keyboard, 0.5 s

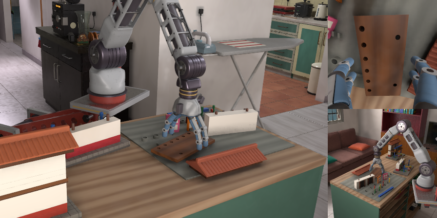R 98 555 1264, -1 100 0, 78 0 -62, 126, tips 18 -72 147, 18 71 147, -18 72 147, -18 -72 147. Base. Camera 603, 2 34 94, 100 -5 0

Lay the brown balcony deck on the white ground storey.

> f20
